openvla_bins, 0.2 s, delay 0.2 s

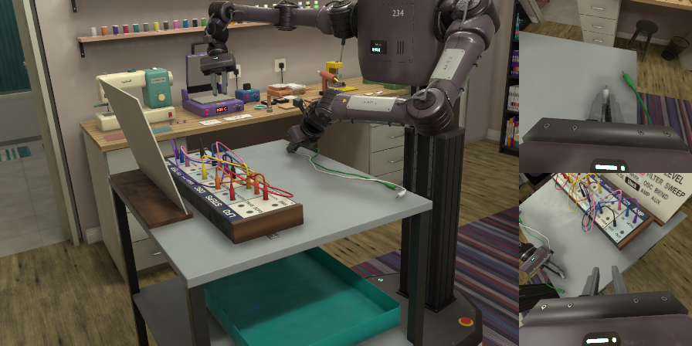R -129 -267 1623, 8 97 -25, -98 12 18, 22. L 107 -81 1626, -37 45 81, 83 -24 51, 10. Base. Camera 491, -6 -94 -33

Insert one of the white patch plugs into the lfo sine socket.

128 128 128 128 128 128 51 131 114 115 130 121 117 1 128 128 128
